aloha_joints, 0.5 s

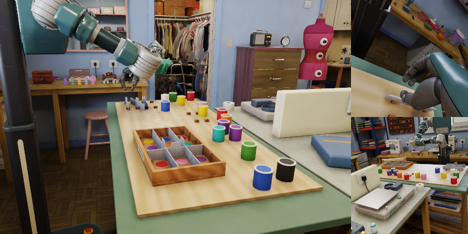R joints 58 13 -71 86 103 -98 -87, 370 92 128, -14 4 -99, -93 35 14, 15, tips 16 32 124, 24 62 125, 7 62 126, -10 40 66, -21 39 60. Torso joints 829. Base. Camera 44 -1166 369, 40 87 -29, 91 -41 1
[1.015, 0.220, -1.242, 1.495, 1.804, -1.711, -1.518, 0.15, 0.016, 0.032, 0.124, 0.024, 0.062, 0.125, 0.007, 0.062, 0.126, -0.010, 0.040, 0.066, -0.021, 0.039, 0.060, 0.829, 0.000, 0.000, 0.000]

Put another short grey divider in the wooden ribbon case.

[1.124, -0.069, -1.433, 1.148, 1.865, -1.687, -1.747, 0.15, 0.016, 0.032, 0.124, 0.024, 0.062, 0.125, 0.007, 0.062, 0.126, -0.010, 0.040, 0.066, -0.021, 0.039, 0.060, 0.828, 0.000, 0.000, 0.000]
